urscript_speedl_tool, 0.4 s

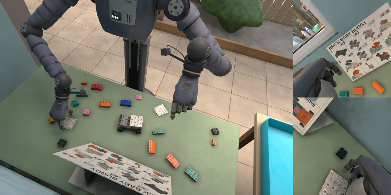R -350 853 445, 0 100 0, -23 0 -97, 48, tips 15 4 124, 15 90 125, 6 44 74, -10 40 66, -22 40 60. L 148 550 360, 0 100 0, 29 0 96, 48, tips 15 -4 124, 15 -90 125, 6 -44 74, -10 -40 66, -21 -39 59. Base. Camera 883, 6 81 59, 100 -8 0

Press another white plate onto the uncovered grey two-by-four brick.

speedl(in_tool([0.001, 0.000, 0.040, 0.01, 0.00, -0.03]), a=5) # right
rq_move(127) # right
set_thumb([0.000, 0.000, 0.000]) # right
set_index([0.000, 0.000, 0.000]) # right
set_middle([0.000, 0.000, 0.000]) # right
set_ring([0.000, 0.000, 0.000]) # right
set_little([0.000, 0.000, 0.000]) # right
speedl(in_tool([0.000, 0.000, 0.000, 0.00, 0.00, 0.00]), a=5) # left
rq_move(127) # left
set_thumb([0.000, 0.000, 0.000]) # left
set_index([0.000, 0.000, 0.000]) # left
set_middle([0.000, 0.000, 0.000]) # left
set_ring([0.000, 0.000, 0.000]) # left
set_little([0.000, 0.000, 0.000]) # left
set_base([0.000, 0.000, 0.000])
